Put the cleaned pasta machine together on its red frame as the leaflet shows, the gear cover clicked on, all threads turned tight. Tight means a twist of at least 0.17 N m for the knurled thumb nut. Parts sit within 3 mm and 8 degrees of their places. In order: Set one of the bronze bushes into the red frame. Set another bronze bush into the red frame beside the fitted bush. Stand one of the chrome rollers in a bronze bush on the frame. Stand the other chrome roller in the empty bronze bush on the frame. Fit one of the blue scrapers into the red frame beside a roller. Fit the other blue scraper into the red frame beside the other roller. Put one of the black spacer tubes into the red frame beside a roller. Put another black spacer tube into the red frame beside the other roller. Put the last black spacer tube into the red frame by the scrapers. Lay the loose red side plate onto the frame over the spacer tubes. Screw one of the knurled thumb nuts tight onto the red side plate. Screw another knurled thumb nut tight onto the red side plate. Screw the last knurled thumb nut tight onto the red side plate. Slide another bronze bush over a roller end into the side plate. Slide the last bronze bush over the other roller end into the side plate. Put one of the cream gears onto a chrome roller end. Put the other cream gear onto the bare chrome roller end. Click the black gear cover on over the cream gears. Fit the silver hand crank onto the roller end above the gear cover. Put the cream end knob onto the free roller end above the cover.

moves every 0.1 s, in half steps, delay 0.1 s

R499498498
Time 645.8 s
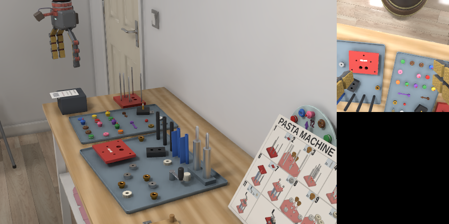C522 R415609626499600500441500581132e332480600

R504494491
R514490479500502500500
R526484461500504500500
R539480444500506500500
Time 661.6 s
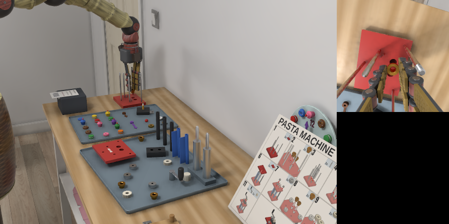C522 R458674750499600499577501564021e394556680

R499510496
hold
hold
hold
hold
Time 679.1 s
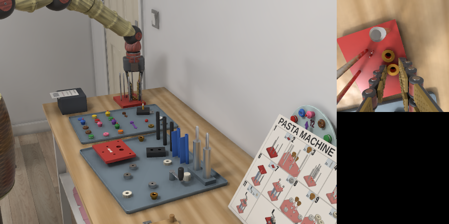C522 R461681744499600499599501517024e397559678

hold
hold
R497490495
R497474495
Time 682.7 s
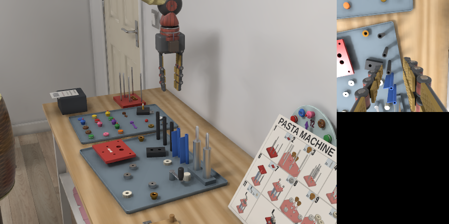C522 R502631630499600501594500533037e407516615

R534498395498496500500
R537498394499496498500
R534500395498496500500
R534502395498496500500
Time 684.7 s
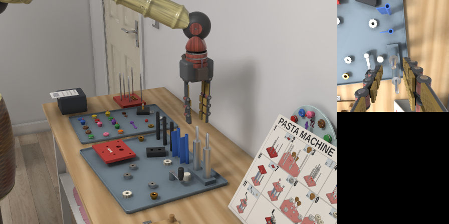C522 R520639579500600500592500539037e421534590

R498508500
R498522500
R498538500
R499544498
R499552498
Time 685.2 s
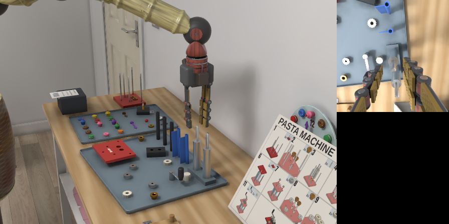C522 R521646579499600500592500539037e423539590

R498556500
R496552501
R496542501
R496528501
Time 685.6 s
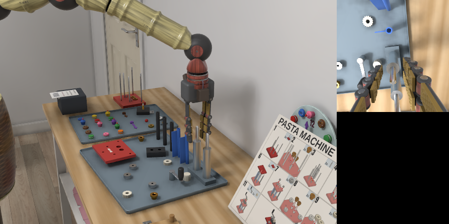C522 R521658579499600500592501539037e425545590

R498518501
R496508501
hold
hold
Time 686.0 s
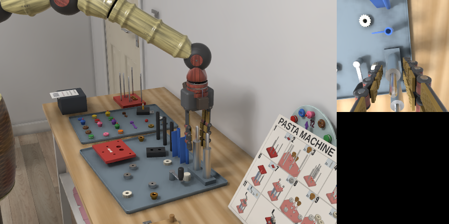C522 R521662579500600500592500539037e426547590

hold
hold
R498496500500500500481
hold
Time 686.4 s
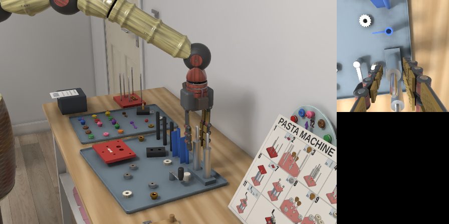C522 R521662579500600500592500539037e426547590

hold
hold
hold
hold
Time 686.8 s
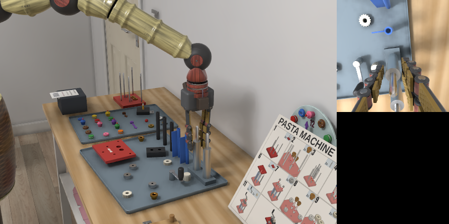C522 R521662579500600500592500539025e426547590

R496496501
hold
hold
R496496501500500500494
R496486501
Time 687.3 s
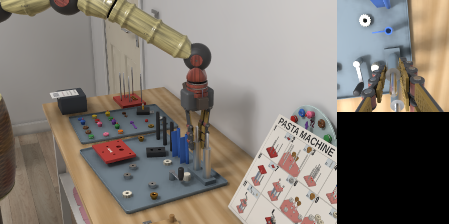C522 R521662579500600500592500539023e426547590

R496472501
R498448501
R496426501
R496408501
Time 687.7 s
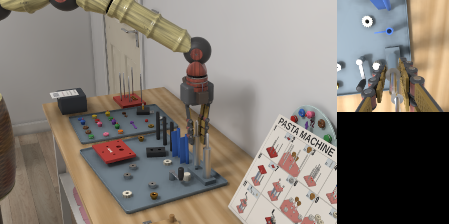C522 R521653579500600500592500539023e424541590

R495402505
R489406520500498500500
R482418539
R474430562500498500500
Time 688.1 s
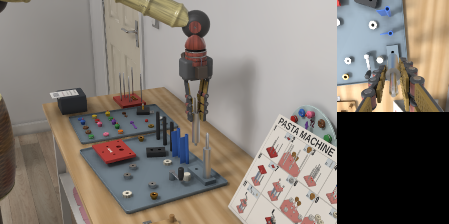C522 R519635583500600500592500540023e419530593

R468440581500498500500
R462448594500496500500
R461454599
R460462601501496502500
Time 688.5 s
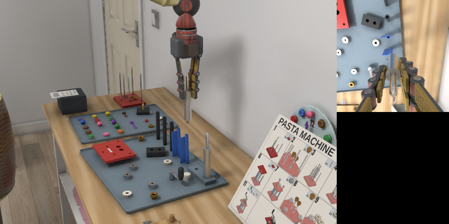C522 R512624602501600499591500542023e411519602

R458468601
R458474603502496500500
R457476605
R457478607500496500500
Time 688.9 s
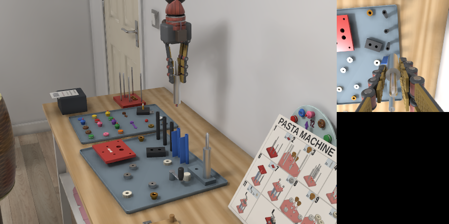C522 R504619624500600500590500544023e405512612

R459480607
R459484607502496500500
R459486605502496500500
R457488605502496500500
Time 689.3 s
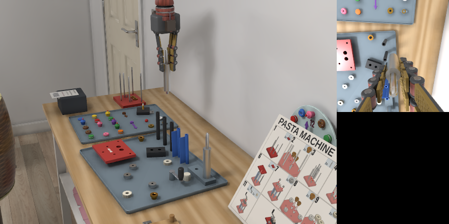C522 R496616647500600500588500547023e399508622

R457488607502496500500
R457490607
R457492605500496500500
R457494605
